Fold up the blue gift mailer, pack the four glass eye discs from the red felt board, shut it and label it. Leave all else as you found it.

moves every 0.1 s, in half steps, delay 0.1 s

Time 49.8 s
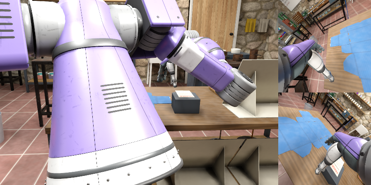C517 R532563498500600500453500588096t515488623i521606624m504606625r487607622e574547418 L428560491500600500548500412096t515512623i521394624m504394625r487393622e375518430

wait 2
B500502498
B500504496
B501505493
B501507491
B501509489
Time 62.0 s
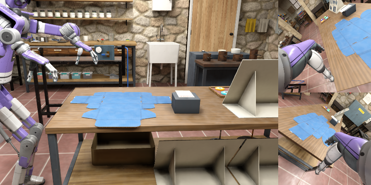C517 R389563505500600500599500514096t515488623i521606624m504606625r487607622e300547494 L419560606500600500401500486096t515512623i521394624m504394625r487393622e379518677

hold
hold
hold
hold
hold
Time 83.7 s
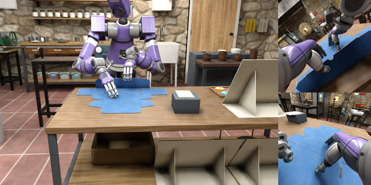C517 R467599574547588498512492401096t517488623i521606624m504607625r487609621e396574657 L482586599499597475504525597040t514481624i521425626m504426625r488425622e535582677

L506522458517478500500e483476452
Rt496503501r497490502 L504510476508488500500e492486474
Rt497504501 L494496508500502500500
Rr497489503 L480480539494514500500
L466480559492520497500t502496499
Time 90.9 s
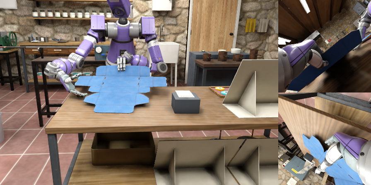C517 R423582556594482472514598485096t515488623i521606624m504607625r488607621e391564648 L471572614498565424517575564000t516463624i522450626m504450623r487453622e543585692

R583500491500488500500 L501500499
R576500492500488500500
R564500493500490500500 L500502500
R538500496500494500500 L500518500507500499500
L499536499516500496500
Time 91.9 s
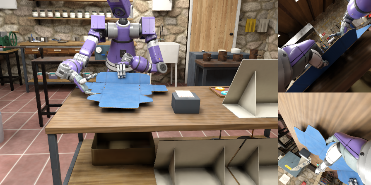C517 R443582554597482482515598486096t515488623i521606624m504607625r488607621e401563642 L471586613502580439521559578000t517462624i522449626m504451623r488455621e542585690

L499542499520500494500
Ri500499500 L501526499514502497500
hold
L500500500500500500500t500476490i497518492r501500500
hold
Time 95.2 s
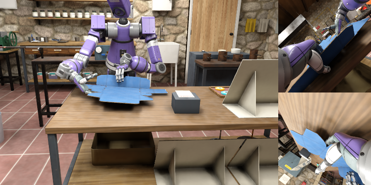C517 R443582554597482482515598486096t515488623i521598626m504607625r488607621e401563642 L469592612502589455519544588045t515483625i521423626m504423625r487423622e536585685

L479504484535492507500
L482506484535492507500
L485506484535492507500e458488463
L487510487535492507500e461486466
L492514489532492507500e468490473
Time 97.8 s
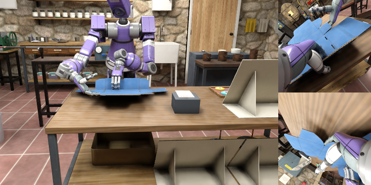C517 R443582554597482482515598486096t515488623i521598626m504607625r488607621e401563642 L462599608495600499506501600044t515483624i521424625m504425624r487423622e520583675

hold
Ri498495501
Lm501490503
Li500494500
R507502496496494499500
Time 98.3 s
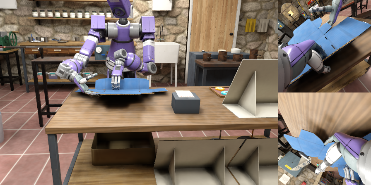C517 R443582554597482482515598486096t515488623i521597626m504607625r488607621e401563642 L462599608495600499506501600044t515483624i521424626m504424625r487423622e520583675

R521506493484484498500
R528506495476478501500i499497501 Li500494500m501490503
R525502500473476501500 Lm501490504
R516494507470478501500r500500501
R510484516466484503500i500497500
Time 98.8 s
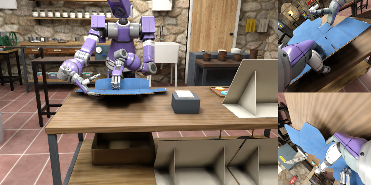C517 R448583555598482503518593469096t515488623i520598627m504607625r488607621e405558636 L462599608495600499506501600045t515483624i521422625m504424625r487423622e520583675

R504480521465488504500i501498500 Li500496501m501489504
R501480527466488503500 Li500496501
R501482527466488503500i500498500 Li500497501
R501486530466490503500i499496501 Lt499501500i500497500m500488503
R503490531467490504500
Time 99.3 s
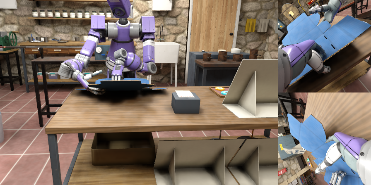C517 R449577563598489518519579442096t515488623i522602625m504607625r488607622e402566644 L462598608495600499506502600045t515483624i521423625m504425625r487423622e520583675

R504492533467490507500i499493502
R503492531466490508500i499492502e483520531 Lm501486504
R503496531467490507500i499492502 Lt500499500
R504498533467490510500 Lm501485503
R504500533469490511500
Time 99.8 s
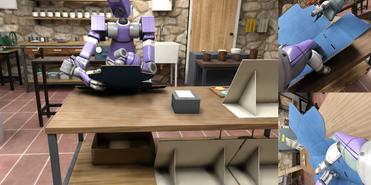C517 R449576572596505527520559421096t515488623i521599626m504607625r488607622e398572652 L462597608495600498506502600045t515484624i521424625m504426625r487423622e520582675

R504504535469490511500 Lm501484503r500499500
R505508540467490513500 Li501496502m501483503
R508510542469492514500
R510512547470492515500 Li501495502m501482503
R512518550470492518500i498490502 Lm501482503
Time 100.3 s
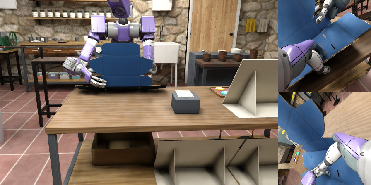C517 R449577580593523529519537409096t515488623i522602625m504607625r488607622e395576660 L462597608494600498506503600044t515484624i520424625m504425625r487423621e520582675

R514522548472492520500 Lm501482503
R512528550472492520500r499496501 Lm501482503
R512534550473492518500m499496501 Lt501499500m501481503
R510532541482494515500r498486504
R510524527497494508500i500490502m499491502r498482506 Lm500480502
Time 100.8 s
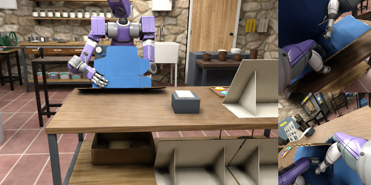C517 R450582591586548520517509402096t515488623i520602625m504614623r489622616e391581675 L462597608494600498506502600044t515483624i521425626m505425625r487422621e520582675

R508518517m499488503r497480507 Li502493500
Rm499486503r497479507 Lt500499500
Rm500485503r497477507 Lm500479503
Ri500490502m500484503r498474508 Li502492501
Ri501490502m500483503r498472508 Li502491501m499478503
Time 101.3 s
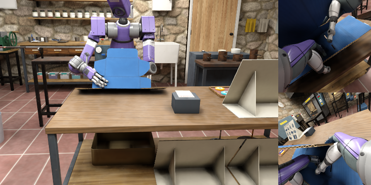C517 R450583591585549519517508402096t515488623i520601625m504613623r488620616e391581675 L462598608494600499506502600043t515483624i521425625m505425624r487422621e520582675

Rt500503501r498469508 Li502493501m499481503
R509504497521496493500t500510501i500497501m500491502r499483506 L501530496i501502501m499499502r500506500
R504488470541498482500t500516501i499500500m500494502r500487505 L501530493i500503501m499502501r500511500
R503482449555502473500i500502499r501489505 L503528492m499503501r500505500
R499484436555506473500t500511500m500498501r501493503 L503524494i500503500m500503501r500505500
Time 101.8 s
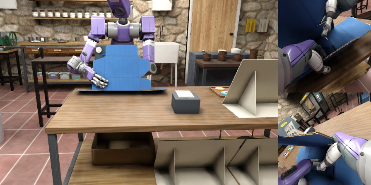C517 R450580587589538526519522404088t515501624i521599626m504607625r487611620e392580670 L462599607495600499506501600040t515483624i521429625m504428624r487430622e520582675

R498490432552508473500t500510500 L503518494t500501500i500504500m500503501
R496498434550510476500t500509500 L503516494m500503501
R496506436551512481500t500501500i500495501m500498500r500499500 Lt500497500i500498501m500497502r500502500
R496510442552514485500t500501500i500493501m500497500 L501516499t500490499i501500500m500498501
R497516446552516488500i500493501m500496500 Li500499500m500497501
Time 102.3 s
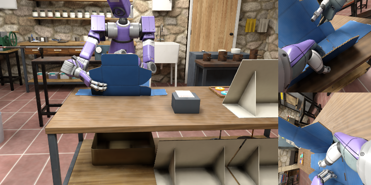C517 R450578569596501528521563425075t515511624i521597626m504605626r487606622e400569649 L462599605495600500506500600032t515481624i521434625m504434624r487434622e519582674

R497524449552516488500r500499500
R489526460525514497500t500503500i500497500m500497500 L507502504497502497500
R479524476483508514500t500502500 L511480511487504496500
R469520486456504524500t500504500i500497500m500497500r500499500 L527468519472508494500t500497500i500503500m500501501r500503500
R468518490446502528500t500505500i500496500m500496500 L544468524460512491500t500496500i500504500m500503500r500499500
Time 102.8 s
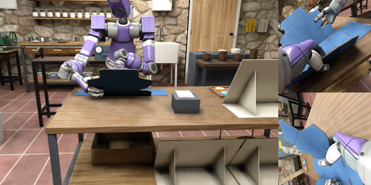C517 R446583559598502519512568428066t515514624i521591626m504600626r488605622e401565644 L465596607497600491509510599027t515474623i521434625m504431625r487435622e524583676

R470520493446500528500t500499500i500500499m500498500r500498500 L565482523459512490500t500495499i500505499m500504499
R472518491448500527500t500498500i500496500m500494500r500493500 L575490519460510491500t500501501i500498501m499500500e603500556
R470518498448502527500i500491500m500490500r500489500 L559496512472508494500t500493499i500502500m500502500
R476516504459502521500i500495500m500489500r500489500 L528500506t500504501i500497501m500498501
R486508506479500510500i500497500m500488500r500489500 Lt500502501m500500501
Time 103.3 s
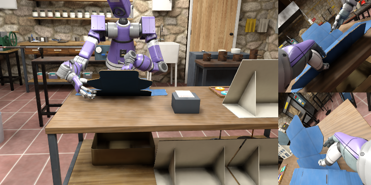C517 R438589558594532510500530404057t515514624i521582626m504589626r488594622e397570651 L479593610501593464518536592018t515468623i521437625m504435625r487433622e543583687

Ri500499500m500500499r500488500
R500502500500500500500t500511498i500492499m500499499r500489500
Rt499500500i500497500m500496500r500499500 L500500500i500499500
R500500500t500498500i500499500m500495500r500497500
R506496497510500496500m500495500
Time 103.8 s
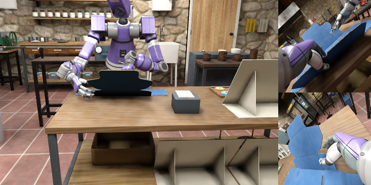C517 R437589558594533509500527404049t515517624i521579626m504582625r488583622e397571652 L479593610501593464518535592024t515473625i521434625m504434626r487433622e543583687

R511494494521500490500
R501500499504500499500
R482510507473500513500
R469516517452500522500 L499500501
R466516525448500527500
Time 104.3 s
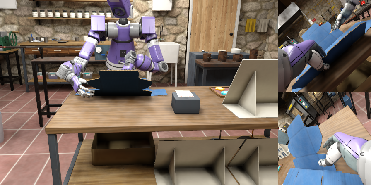C517 R435590559592539505499517401050t515514624i521579626m504580625r488580622e396572655 L479593610501593464518535592024t515473625i521434625m504434626r487433622e543583687

R476512518463500520500
R490506507484500507500
R499502501
hold
Lt500498500i500501500m500502500r500501500
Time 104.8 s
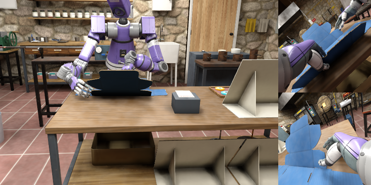C517 R432592561588547498498500400050t515514624i521579626m504580625r488580622e394576660 L479593610501593464518535592024t515473625i521434625m504434626r487433622e543583687

R501500499 L501500501499500499500t500494500i500505500m500506500r500505500
L501500501496502499500
R503500500500502500500 L500502503t500495500i500505500m500506500r500505500
R503502500 L500502503496502501500t500495500i500505500m500506500r500505500
Lt500495500i500505500m500506500r500505500
R501500499 L503502503496502499500t500495500i500505500m500506500r500505500
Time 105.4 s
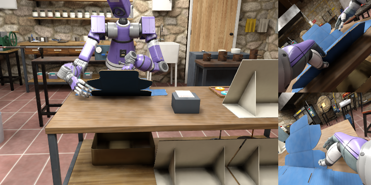C517 R432592561588547497497500400050t515514624i521579626m504580625r488580622e395576661 L479593611501592461520538590008t515465625i521441625m504443626r487440622e544583689

R501500499 L501500501496502499500t500495500i500505500m500506499r500505500
R501500499 L501500501496502501500t500495500i500505500r500505500
R501500499500502500500 L501500501496500501500t500497499i500502499m500502499r500507500
R503500497 L501502501497500500500t501485494i500508497m501504498r500506500
L501502496513502499500t503474487i499514493m501507496
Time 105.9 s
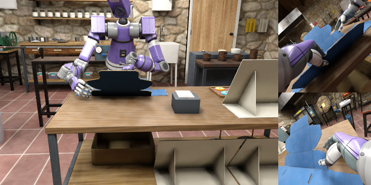C517 R433592561588547496496500400050t515514624i521579626m504580625r488580622e395576661 L479593611501591458520541589000t515461625i521445626m504448626r487449622e546584690

R501502499 L502500484534500500500t503470484i499517492m501509495
L500498477547500502500t503472486
R501502499500502500500 L499498479552500502500t502471486i498517492r500501500
L499500479552502499500
R503502500 L499502479552502499500e466468429
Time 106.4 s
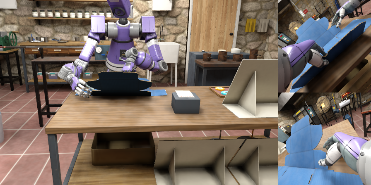C517 R433592560588547496495500400050t515514624i521579626m504580625r488580622e395576661 L480593608500599486520514597000t518460624i525446625m504450625r487452622e541580678

L500504486540500500500
L499510496
R498500524 L499512501
R495500558
R495502569 Li492516492m500506497r500501499
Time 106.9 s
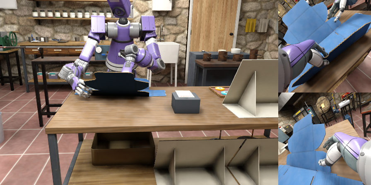C517 R433593564588547496495500400050t515514624i521579626m504580625r488580622e394578666 L480593606500599512520489597000t519461624i527448624m505450624r487452622e535576668

R500500559
R510496541513500499500 Lr501505497
R515490521527500499500
R520484509537498500500
R521478504545498500500 Lt499469484i492517491
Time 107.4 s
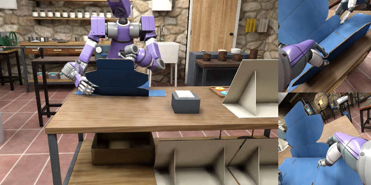C517 R434592576588547499494509401051t515514624i521581626m504580625r488580622e390580674 L480593606500599512520489597000t519461625i527448624m504450624r487453621e535576668

R528476503548502503500i500497499
R541478504547506505500
R555484502540512506500 Li496516493r502505498
R565492498531516509500i500497500
R572504491521520513500m500498500
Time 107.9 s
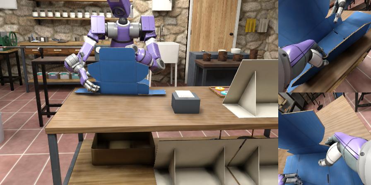C517 R444586577587547513487549414051t515514624i521579625m504581625r487582622e391574661 L479593606500599512521488597000t516461624i521448624m504450624r488453621e535576668

R574514483511524514500i500501500r500496500 Lt502469485i499514494r501504498
R554516489504518510500r500493500 L501510499500500500500
R530508496r500492500
R491500511490498499500i500501500r500491499 L497508500
R456494532473490496500i500500501r501490499
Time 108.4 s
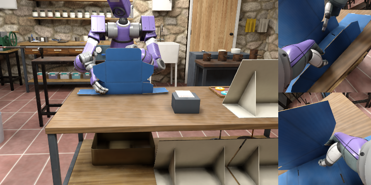C517 R456588574584554505470553420050t515514624i521579625m504579625r487585622e396576659 L480593606500599513521488597000t515459624i519446625m504450625r488453621e536576668

R430492546463486494500r501490499
R422492546463484494500
R422498541463484494500r500494499
R422508538465484493500 Li501515493m501509496r501507496
R422518538466486494500r500498500
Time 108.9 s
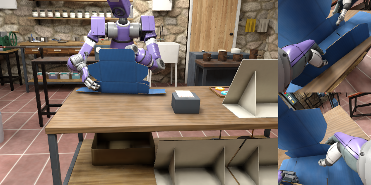C517 R438587584586551499484525405051t515514624i521581626m504579625r488575621e381577681 L479593607500599513522488597000t515459624i519447625m504448625r488450622e536576668

R426524536466486494500r500503501e483504568
R437524548470488496500i500497499r500505501
R454518565479492498500 Lt503471486i499516492
R481512569487496499500r500503500
R505508559i500501500 Li497517492
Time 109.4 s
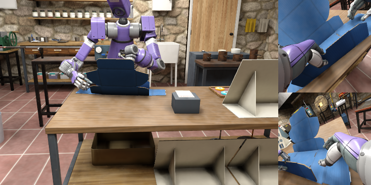C517 R422592598588548495494501400050t515514624i521578625m504579625r488579622e378578700 L480593606500599513521488597000t517460624i525447625m504449625r488451622e536576668

R534506537 Li492519490m500507496
R561506516
R555504502 Lt500470485i494518491
R525500497 Li497517492m501508496
hold
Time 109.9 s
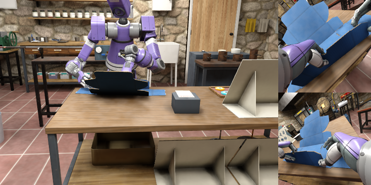C517 R432593605588547495494500400050t515514624i521579625m504579625r488580622e381580705 L479593607500599513522488597000t517460624i523447625m503449625r488451621e535576668

hold
R482498515500504500500 Li502513494m502509495
R466496531500508500500 L504510499
R459496538500510500500 L503510500
R457494528504510501500 Li499516493m501508496
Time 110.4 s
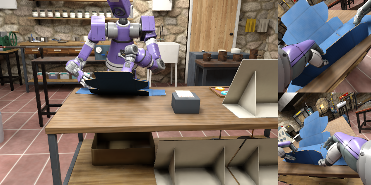C517 R427592609588547491490500400050t515514624i521579625m504579625r488580622e380578712 L479593606500599512522488597000t517459624i521447625m504449625r488451621e536576668

R465486481523506506500
R471478431544502510500
R475476401555502513500e439456347
R481480398559502514500e461448333 Lt500471486i501514494
R492484401558504516500e490448333
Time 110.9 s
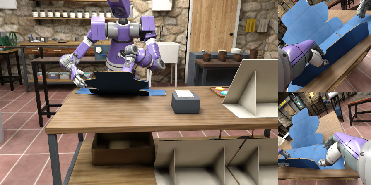C517 R419588597584554504486530406050t515514624i521579625m504579625r488580622e368568686 L479593606500599512522488597000t517459624i519447625m505449626r488451621e536576668

R501490407555504516500e525458340
R513506408552502516500e557466348 Li499515493
R522522408551502514500
R527522425541502513500
R530512448527500510500
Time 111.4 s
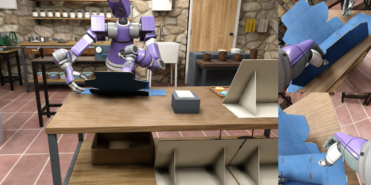C517 R421590574577555531478570432050t515514624i521579625m504579625r488580622e382557648 L479593606500599512522488597000t516459624i518447625m505449626r488451621e536576668

R544506479513500507500
R559504503
R549494519
R521480524 Lt499471486i503514494m500509495
R507474533493502493500
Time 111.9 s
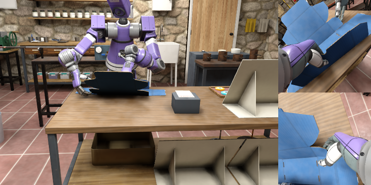C517 R432590573575555536475575438050t515514624i521579625m504579625r488580622e387558645 L479593606500599512522488597000t516459624i517447625m505449626r488451621e536576668

R508474542483506486500
R524480547475508480500 Li497515493
R542486543469508477500 L500510500
R559494529473510481500
R569502507483514491500
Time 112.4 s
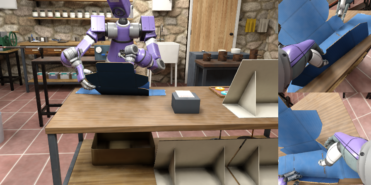C517 R439584583584550520480564426051t515514624i521581625m504579625r488580622e381568662 L479593606500599512522488597000t515459624i517447625m504449625r488451621e535576668

R572512488493518504500i501498501
R568522475498522516500i501497501
R548520478500518514500
R523510489
R484502510489498500500
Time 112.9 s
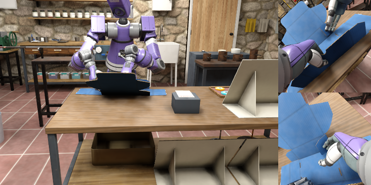C517 R454588579583556504464558426049t515514624i521578626m504579625r488580622e389572659 L479593606500599512522488597000t515459624i517447625m504449625r488451621e535576668

R452498534472492497500 Lt499472486
R433496549462488496500i499501499 L501510504500500500500
R429496553458484494500 L501510510500504500500
R426502550458484494500i500501499 L501512513499506499500
R425510546459486496500i500501500 L501512513500506497500
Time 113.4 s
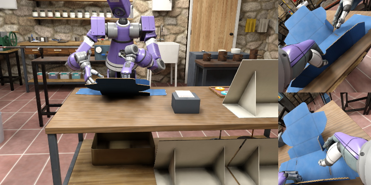C517 R440587589584553496474535410050t515514624i521578625m504579625r488580622e373572683 L479593607500599512524488596000t515459624i517447625m504449625r488452621e536576669

R426518542462486496500 L501514513501506499500
R429526542462486496500 L501514513500506500500t498472486i503516492r501503498
R439524552466490497500 L501514510500506500500
R457518565475494497500 L501514507501502499500r500501499
R483512568486496497500
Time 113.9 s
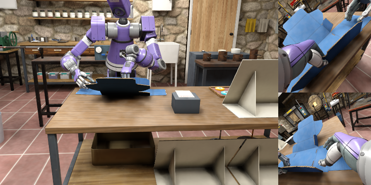C517 R423591602587548488485504401050t515514624i521579625m504579625r488580622e365567707 L479593610500599511530489595000t515460624i517447624m504450625r488454620e538577670

R507508558
R537506534
R564506510
R555504499 Lt497472486i503517492r500500501
R525500497
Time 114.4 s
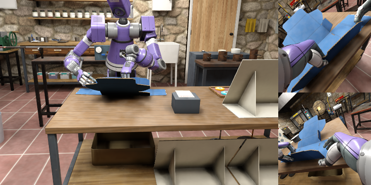C517 R430593612587547488486500401050t515514624i521579625m504579625r488580622e368568713 L479593610501599511529489595000t515460624i517447624m504450625r488454620e538577670

hold
Li500515494r500502499
hold
hold
R499502499
R499504499
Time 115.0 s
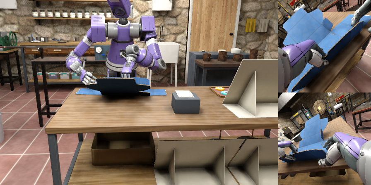C517 R432593612587547488486500401050t515514624i521579625m504579625r488580622e368568713 L480593610501599511529489595000t517460624i522446625m504450625r488454620e538577670

hold
hold
R496500470500498500500
R495500443500496500500
R500500435500494500500
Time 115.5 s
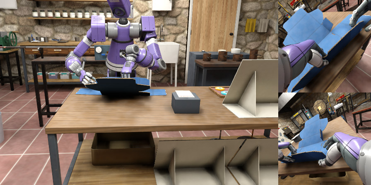C517 R431593607588547489488500401050t515514624i521579625m504579625r488580622e368569707 L480593610501599511529489595000t517460624i522446625m504450625r488454620e538577670

R510500436 Lt494471486i498514494r501502499
R522500442
R534502449
R547502465 Li500516493m501507496
R558502482500498500500t499502500
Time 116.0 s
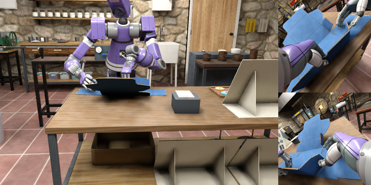C517 R438593593588547491490500401051t515513624i521579625m504579625r488580622e373574692 L479593610501599512529489595000t516460624i519446625m504450625r488454620e538577670

R564500499500492500500
R564500510500486500500
R556500526499480501500 Li502517492r500501499
R548500537500478500500
R530500527500486500500t502499500
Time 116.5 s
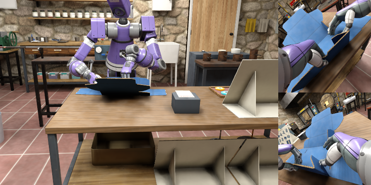C517 R454593598588547503504500400048t514516624i521579625m504579625r488580622e377577688 L480593610501599512529489595000t516460624i521447625m504450624r488454620e538577670

R513500513t502499501 Li499514494m501507497
Rt502497501
Rt502496501 L500512500
Rt502495500
Rt502495500 Li501515493
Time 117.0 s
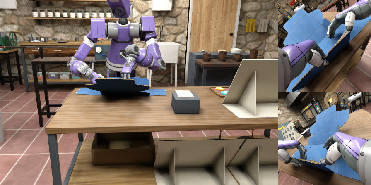C517 R455593600588547505506500400047t514518625i521579625m504579625r488580622e377576688 L479593610501599512529489595000t516460624i519447625m505450625r488454620e538577670

Rt502494500
Rt502493500
Lt494470485i498512495
R494502500t501493499i500502500m500502500r500502500
R465498496t501486499i500508500m500508500r500507500
